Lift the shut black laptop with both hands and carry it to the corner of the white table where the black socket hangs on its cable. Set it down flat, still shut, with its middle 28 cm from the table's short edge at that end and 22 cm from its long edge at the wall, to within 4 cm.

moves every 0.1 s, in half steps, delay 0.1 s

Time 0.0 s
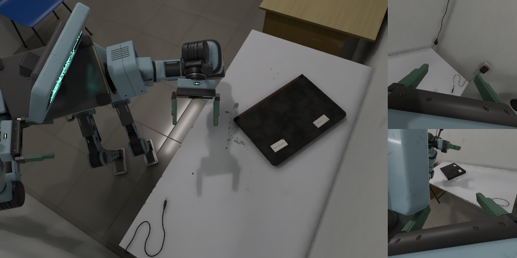C563 R383676336588542524527499404110e317726304 L490675341496533406402478496110e504722431

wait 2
L502500498
L505502495500500502500
L509504492501498504500
L512504488501498506500e501502494
L518506485501498508500e501502492
L521508482501498508500e501502492
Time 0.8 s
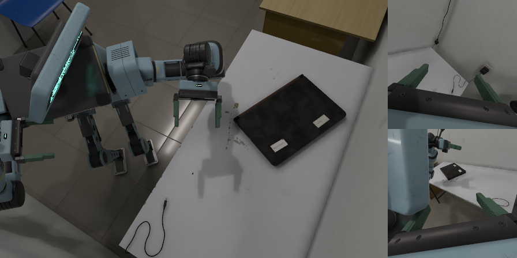C563 R383676336588542524527499404110e317726304 L492675339496534406403475496110e504722431

L522510478502496510500e502502487
L526512475502496512500e502500487
L532514472504496511500e502500489
L535518469504494511500e502498487
L536522465504492513500e501500486
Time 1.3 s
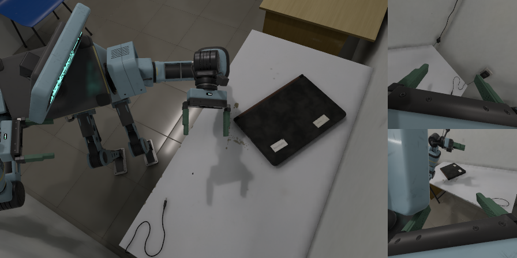C563 R383676336588542524527499404110e317726304 L499678333495536407406466492110e505722428

L538526463505492515500e501502484
L542530462504492513500e501502484
L546536461506490513500e501500484
L548540461509490515500e501498484
L549542459509488515500e501500484
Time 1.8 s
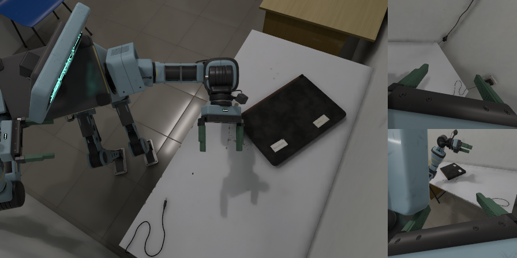C563 R383676336588542524527499404110e317726304 L510686323497540408412455483110e505722424

L549548459508486513500e501500484
L552554460510486512500e501496484
L556558463510486510500e501496484
L557560467512484510500e501494482
L559564469512482508500e501492484
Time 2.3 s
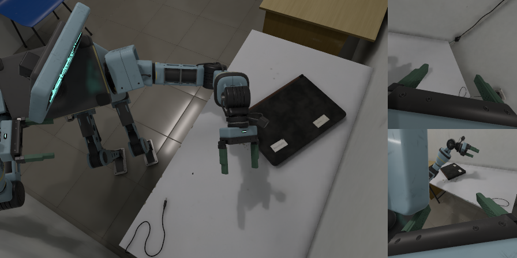C563 R383676336588542524527499404110e317726304 L524700312502548412421447469110e506721418

L560566475513482506500e501490484
L564570480513480506500e501492482
L565568486513480504500e501490484
L566568492514480501500e501488484
L569566500516478499500e499488486
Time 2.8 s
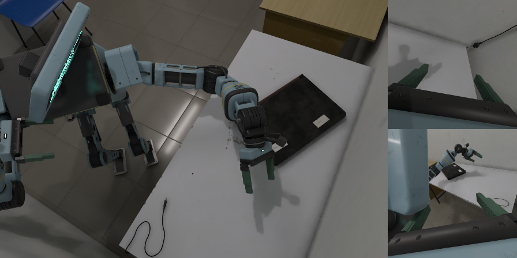C563 R383676336588542524527499404110e317726304 L540718305513559420432447450110e506719413

L568564506516478499500e501486482
L572560513514478498500e499490486
L573556521513478496500e500488488
L572550530515478493500e500484490
L573544536517478491500e500484488
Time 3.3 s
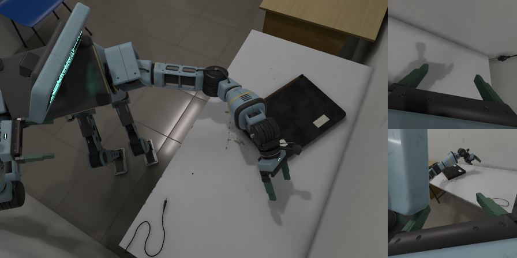C563 R383676336588542524527499404110e317726304 L559735307528569433443456430110e506715408

L575538541514478489500e501486492
L573532546514480489500e500486490
L572524552514480489500e500486490
L569516555514480487500e501486492
L567510557512480488500e499484496
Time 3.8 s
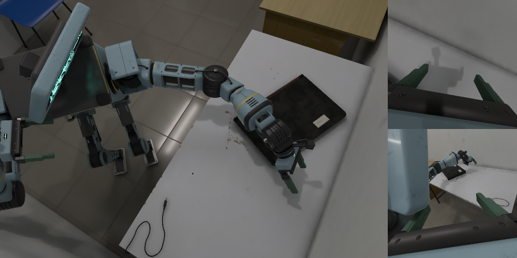C563 R383676336588542524527499404110e317726304 L579745318546574451455471415110e506711405

L564506560512482488500e499488496
L562500560512482488500e497486496
L555496559512484488500e499486496
L553490557510484486500e501488496
L546488555508486488500e502490498
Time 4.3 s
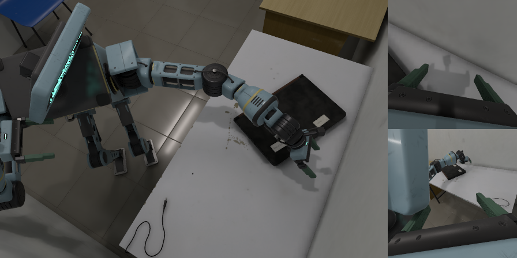C563 R383676336588542524527499404110e317726304 L596746334561572468468486406110e506708404

L542486551508486488500e500492498
L537484548508488488500e500492500
L533484545506490491500e500490500
L528486540507492493500e500494498
L524488532505492493500e498492498
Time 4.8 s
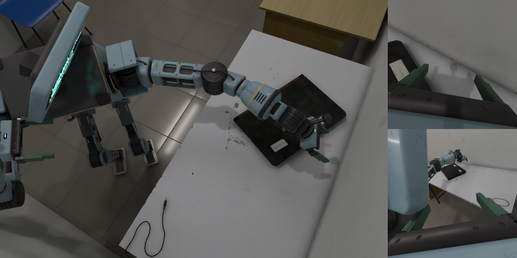C563 R383676336588542524527499404110e317726304 L608742348571567481478495402110e506705404

L519488525503494493500e500492500
L514490522503494495500e500496498
L509496517
hold
L500496502
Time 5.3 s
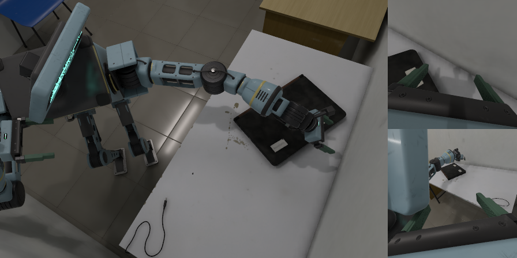C563 R383676336588542524527499404110e317726304 L612740355575565487484500401110e506704403

hold
L500500500
hold
L500502500500500500460
L500508500500500500460
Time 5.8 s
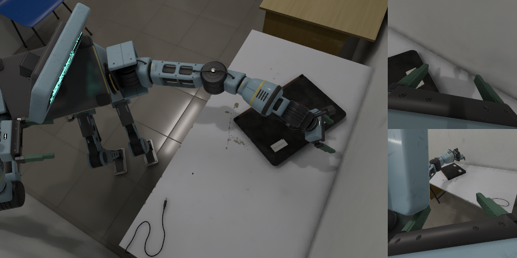C563 R383676336588542524527499404110e317726304 L612739355575565487484500401110e506704403

L500516500500500500460
L499524496500500500460
L499528496500500500460
L499532496500500500460
L500534498500500500460
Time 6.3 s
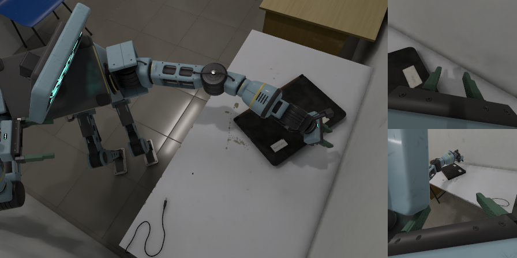C563 R383676336588542524527499404110e317726304 L612744355575565487484500401044e506706403

L500534498500500498470
L498534498
L496534503
L495532505
L494530511
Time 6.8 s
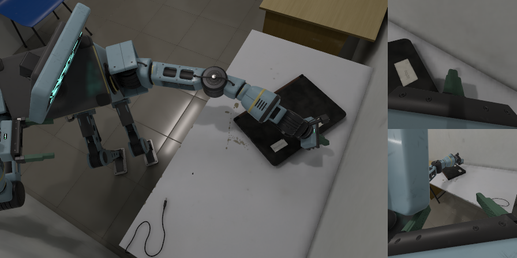C563 R383676336588542524527499404110e317726304 L612753354576564487484500401000e506709403

L492526514
L491518516
L487510519
L482502526
L480500534
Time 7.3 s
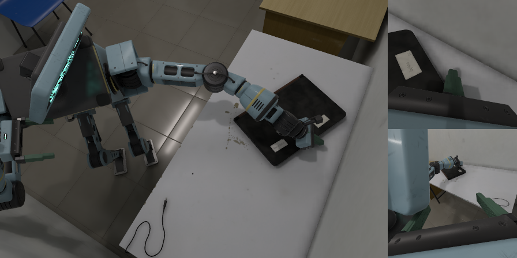C563 R383676336588542524527499404110e317726304 L609759358576564487484500401000e506710410

L477502543502496502500
L474500558
L468502573503494504500
L468504583503492504500
L465506577503492504500
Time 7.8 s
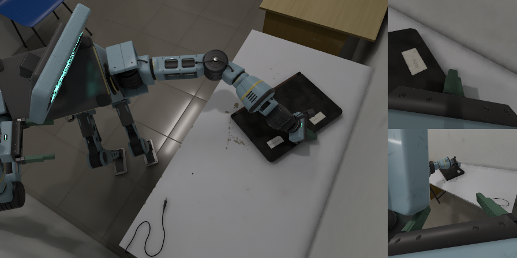C563 R383676336588542524527499404110e317726304 L604759366576563487484499401000e507709425

L469506565502494502500
L467506567502494502500
L468506569502494502500
L475506562503494504500
L480506546
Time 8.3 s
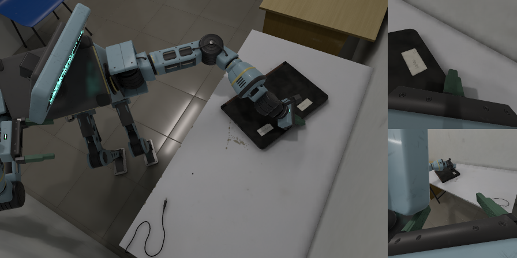C563 R383676336588542524527499404110e317726304 L595758382577563490488499401000e503708444

L484506537e489506530
L491502528502496502500
L504490509
L513472502
L516452521502500502500
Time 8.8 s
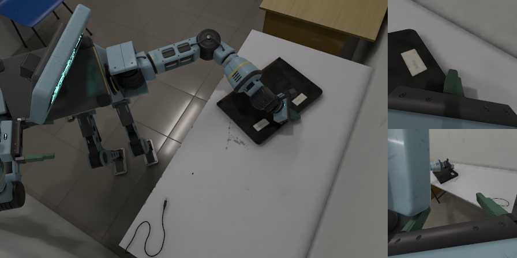C563 R383676336588542524527499404110e318726304 L593758387577564492490499401000e501709449

L516448546
L522468575500504500500e482504544
L526490589500506500500e476510547
L529502594500508500500
L529504594500508500500
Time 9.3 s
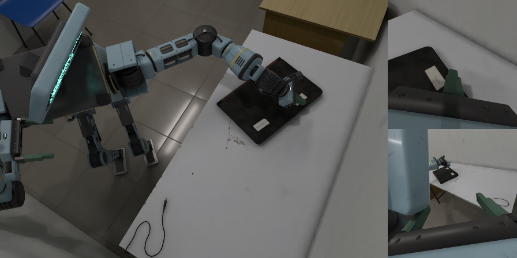C563 R382676336588542524527499404110e317726304 L598749402576564490487500401000e497709457

L529500594500506500500
L528500597500506500500
L528500597500506500500e487510519
L530500596500506500500e492518510
L530500596500506500500
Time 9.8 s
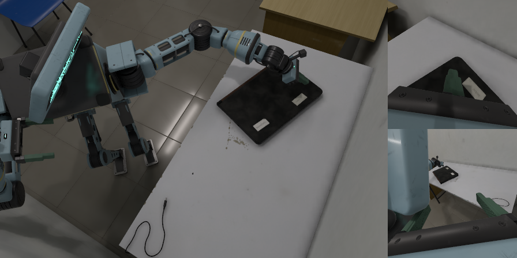C563 R383676336588542524527499404110e317726304 L606749428575565486481500402000e493710464

L527500591500506500500
L524502579500506500500
L519508562
L511520537502502500500
L505524517
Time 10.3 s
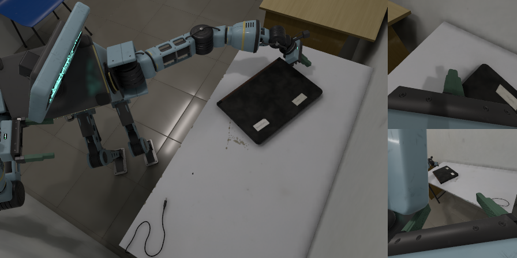C563 R383676336588542524527499404110e317726304 L613750450574565481476499403000e495713461

hold
hold
L500500500
hold
L501504496
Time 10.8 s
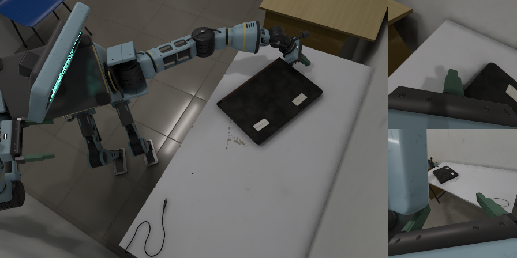C563 R383676336588542524527499404110e317726304 L613753453574565481476500403000e495715459

L502510487
L502518479
L501524473
L499524470
L491518475e490506512
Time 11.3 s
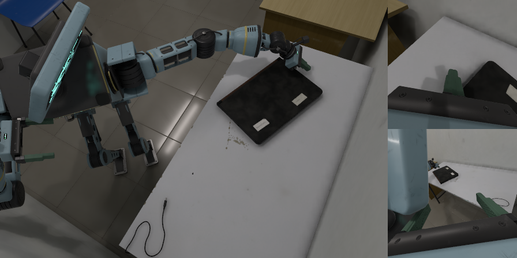C563 R383676336588542524527499404110e317726304 L614757448574565481476500403000e496715458

L482510479e482504526
L471502473500502500500e478498536
L463500464500506500500
L457500455500510500500
L449500442498514502500
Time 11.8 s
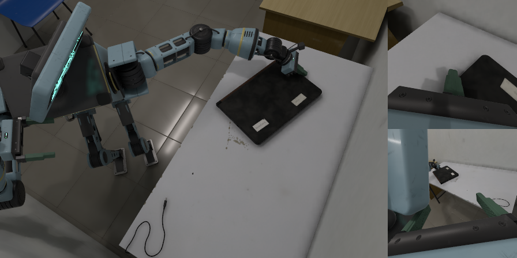C563 R383676337587542524527499404110e317726304 L609759443575563481475501403000e492715464

L445502431499516504500
L442504425499518506500e478498526
L443504433499516504500e480502524
L449504442498516502500e480502522
L446504437498518502500
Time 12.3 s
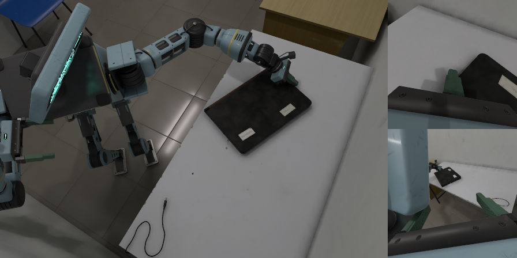C563 R383676337588542524527499404110e317726304 L595759427572564471462501407000e485714473

L444504435498518502500
L444504435500518502500
L444504439500518502500e492502510
L444504437499516504500e488508510
L444504439498516502500e493502507
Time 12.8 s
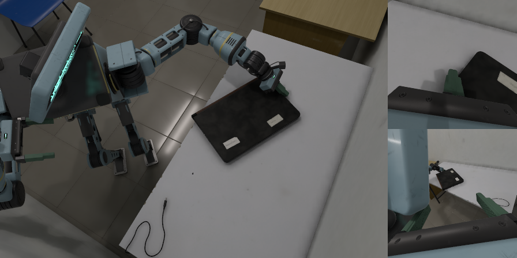C563 R383676337588542524527499404110e317726304 L583759415568564463451501413000e482713477

L452504448498514502500e495500505
L460504458498512502500
L470506469500510502500
L477504476
L485504482
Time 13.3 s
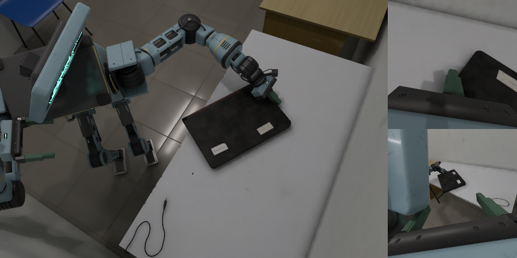C563 R383676336588542524527499404110e317726304 L575759406564563457444501417000e480714478

hold
hold
L505504495
L522504496498504502500
L537506481500506502500
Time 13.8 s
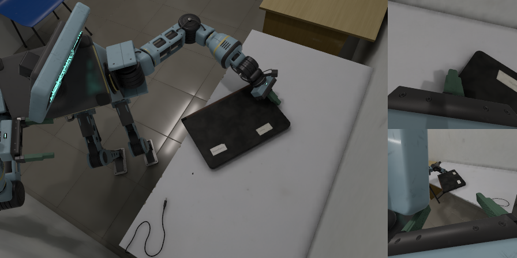C563 R382676336588542524527499404110e317726304 L575758405563564456443501418000e481713478

L545504466500508502500e539504458
L540500454500508500500e540506454
L531498448500508500500e537502455
L517500450500506500500
L501500459500504500500
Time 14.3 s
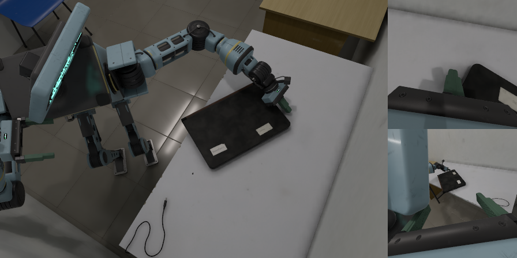C563 R383676336588542524527499404110e317726304 L585759394559564452437500422000e490713468

L481500465500506500500
L467500463500508500500
L466500459500512500500
L461498444498518500500
L455498433498524502500
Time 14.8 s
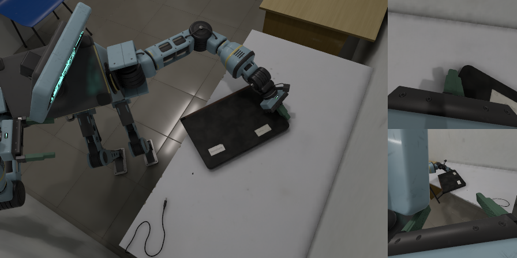C563 R383676337588542524527499404110e317726304 L581759386557564448432501427000e492712465

L448500428498526502500e510504488
L451500434498522502500e506508487
L462500450498518502500
L476502470500512502500
L482502477500510502500
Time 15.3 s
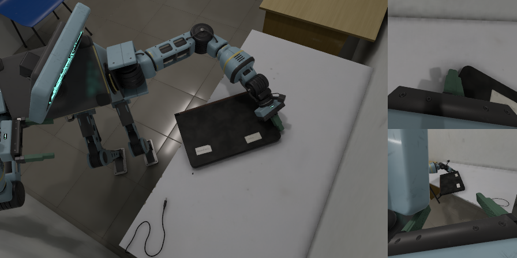C563 R383676336588542524527499404110e317726304 L572759374547564439420500439000e494713462

L498502488
L515500503
L517502529
L510502557
L496498570e469516542
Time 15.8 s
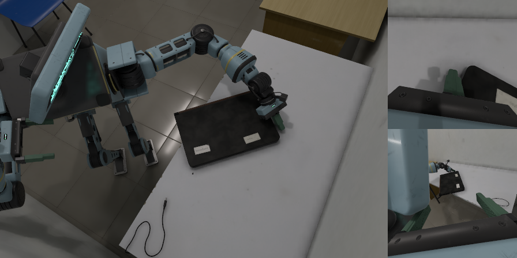C563 R383676336588542524527499404110e317726304 L574760377544565438418500442000e494713462

L485498566e465518545
L481500552e465516541
L480502538e473506531
L487500521
hold
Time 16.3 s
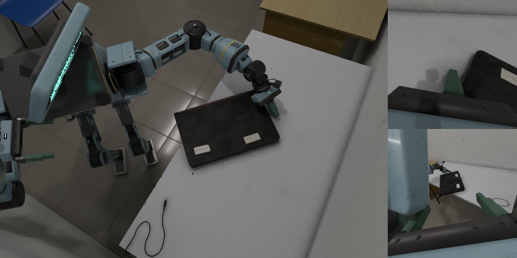C563 R383676336588542524527499404110e317726304 L570759391544565438418500442000e486717472

hold
hold
R505508495505504503460e489502498 L487500508
R510518490509508506460e479504498 L477500516
R515526483514514508460e471506497 L474500515
R521534480516516511460e477510498 L477500506
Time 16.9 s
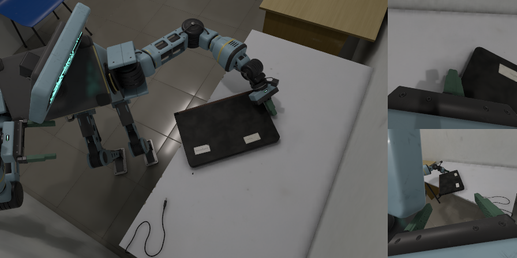C563 R384678335587543523524503403094e315726304 L567759393544565438418500442000e483716475

R524540477521518513460e490516502 L471500497500502500500
R526544477523522514460e501520506 L455502490
R525546479523522514460e501518506 L443500480500506502500
R525548481521522515463e503518506 L440500470
R527548483521522515500 L437502465499508504500
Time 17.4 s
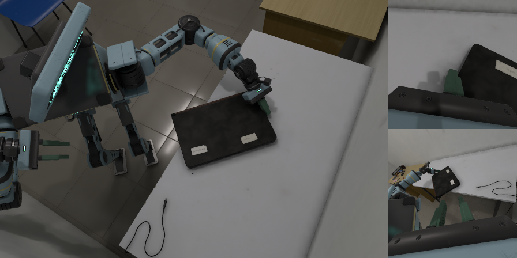C563 R391689330585550516505523403022e313731304 L561759393545564437418501443000e479715479

R528548489523522514500 L435502465498510502500
R529550493523522514500 L428500462498510502500e491496508
R527552493523522514500 L423502459501510504500e491500508
R530554497523522514500 L437502465
R533554502523520514500 L453502474499506504500
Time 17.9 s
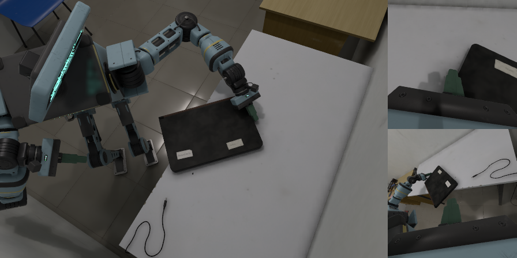C563 R399702327580559511481542411000e315735307 L547759386541564435415501447000e476713482

R534554510523520514500 L462502478
R533558512523522514500 L473500485500504502500
R536560518521522515500 L495500493500506502500
R539562525521522515500 L514498498498510502500
R541566535523522514500 L524496500499514504500
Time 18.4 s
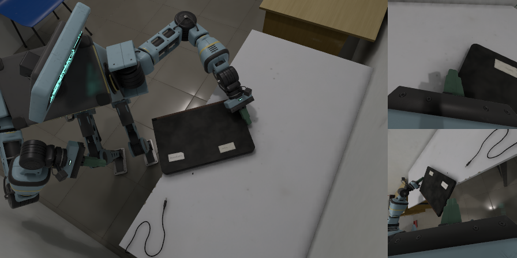C563 R409718330574567509458555428000e322741310 L541759383538564434413501450000e476713482

R544568543523522514500 L525494502501518506500
R545568549521520515500 L514492499501520506500
R546568555521520515500 L504492497499520506500
R547570557523522514500e545538545 L500492498499518508500
R547570557523522512500 L500494498499518508500
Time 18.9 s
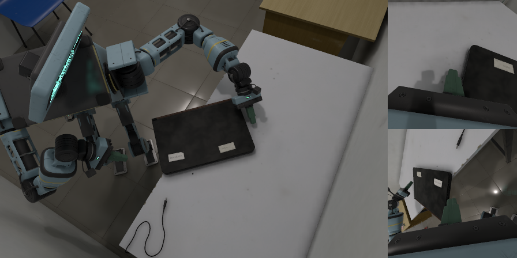C563 R421736342565575510437561451000e332748318 L545757383524566429406496465000e480715479

R541562549518518511500e533524535 L500494498501516508500
R536554544516516511500e521504515 L500494498501514506500
R529546535514514510500e516500511 L500494498499512504500
R524536530511510506500 L500496498499510504500
R518528523509508504500 L500498498501508504500
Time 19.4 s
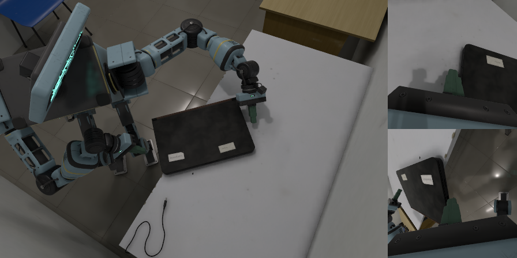C563 R432752354559580513424560474000e340753326 L545755382509567426403490479000e483717475

R513518516507506505500 L500498498500506502500
R506510509
hold
hold
hold
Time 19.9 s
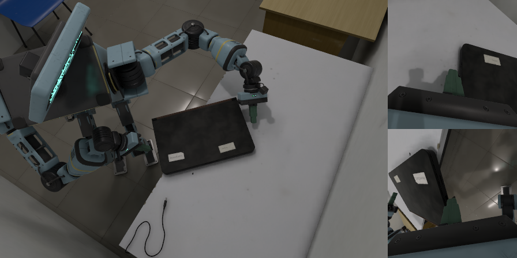C563 R435757358557581514421559480000e343755329 L544755382505567426402488483000e484718474

R500502500 L500502502
R502504500 L500506502
R504508501 L501508504
R505510503 L501508504
R503508504 L499508504
R502508502 L499508504e498510500
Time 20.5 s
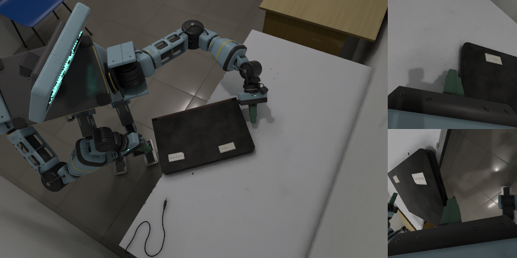C563 R436758359557581514421559480000e343756330 L545756382505567426402488483000e484718474

R504510501 L501508504
R504510501 L501508504
R505508503 L498508502500502500500
R502508502500502500500 L498510500
R504508501 L500512500
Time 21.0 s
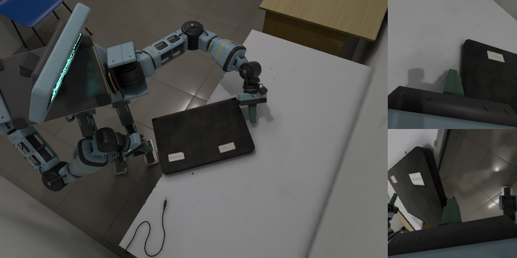C563 R437761359557581514421559480000e343757330 L544759383504567426402488484000e483719475

R504508501 L500512500
R502506502 L500510500
L500510500
L500512500
L500512500
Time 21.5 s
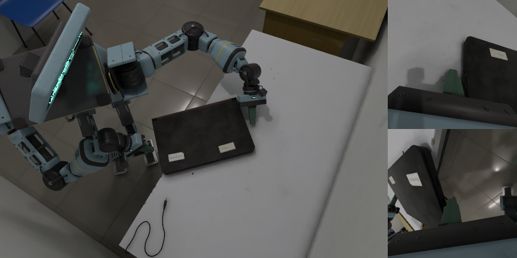C563 R437762359557581514421559481000e343758331 L544762383504567426402488484000e483720474

L500500500
hold
hold
hold
hold
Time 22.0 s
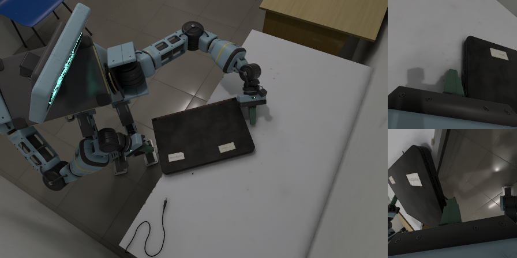C563 R437762359557581514421559481000e343758331 L544762383504567426402488484000e483720474

hold
L500500498
R504500501 L495498495
R510500500 L489494494
R514498501 L482494493
R517500503 L479498494
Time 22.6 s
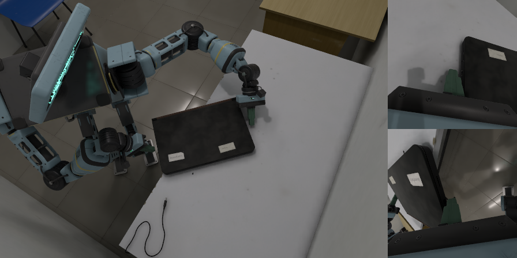C563 R439762360557581514421559481000e343757331 L543761382504567426402488484000e483719475

R519500505 L477500494
R519500507 L479500494
R517500505 L477502494500500502500
R521500506 L470502493
hold
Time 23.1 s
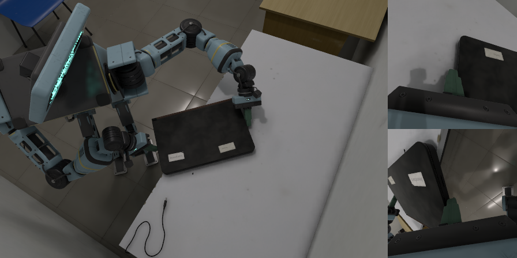C563 R441762360555582513420557480000e347756332 L540761382507567426402490482000e481718477

L468502492
hold
hold
R524500508 L468504492
hold
hold
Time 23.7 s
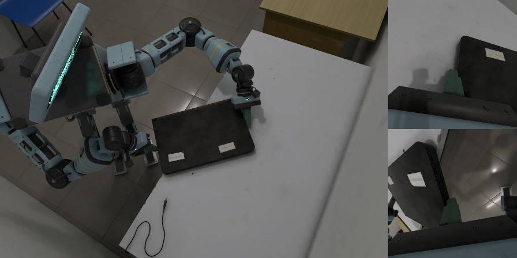C563 R441762360554583513419556480000e347755332 L540761382510567426402492480000e481717478

R524498508 L468502492
R523494506 L468500492
R524490508 L468494492
R524484508 L470490489
R524476510 L470482489
R522466510 L467474488
R523458512 L467468486
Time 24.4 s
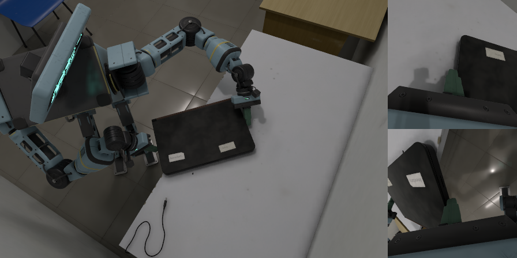C563 R442762359552584513418554480000e348754332 L540760382510568427402492480000e480716478

R523454512 L467462484
R523448514 L469456483
R523444514 L467454484
R523444514 L467452484
R523446512 L467454484
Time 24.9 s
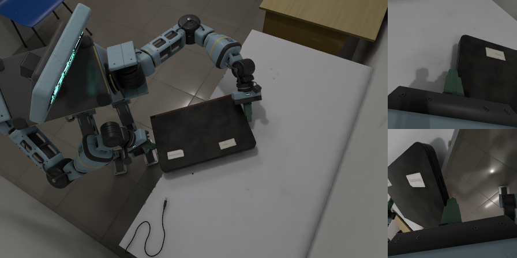C563 R442754359552585512418553479000e351750331 L540752382510568428402492480000e480713478

R523452512 L467458484
R523458512 L467464484
R523466514 L467472484
R498496502500500500500 L498496502500500500500
hold
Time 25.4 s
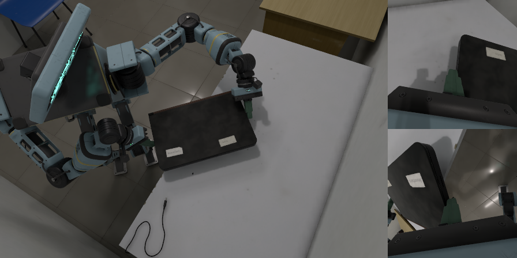C563 R441748359552585512418553479000e353746331 L539746382510569428402493479000e481711478

R500494502501500496500
L500494498496502503500
hold
L500496502
L498498502500500500500
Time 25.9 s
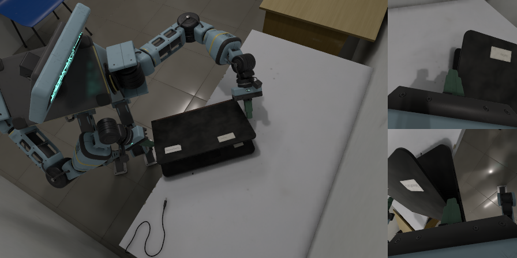C563 R441748359551585512417552479000e353746331 L539745382510568428402493479000e481711478

R504498501 L500504500
R504502501e496492491 L499510496
R506508499e491490485 L499516494
R506514497e489494486 L499520492
R508518497e490496488 L499524492
